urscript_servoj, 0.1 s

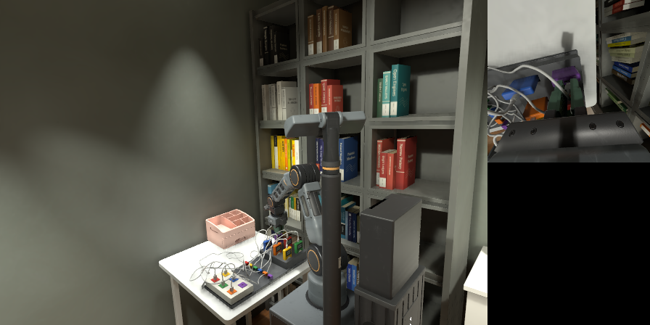R joints 24 21 108 -10 42 -16, 473 -204 128, 10 -18 -98, -1 -98 18, 10. Torso joints 400. Base. Camera -460 831 762, 74 -65 -18, -67 -74 -6
servoj([0.4102, 0.3611, 1.8850, -0.1806, 0.7376, -0.2803])
rq_move(228)
set_torso([0.400])
set_base([0.000, 0.000, 0.0000])

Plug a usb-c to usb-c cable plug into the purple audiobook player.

servoj([0.4078, 0.3721, 1.8746, -0.1781, 0.7377, -0.2802])
rq_move(252)
set_base([0.000, 0.000, 0.0003])
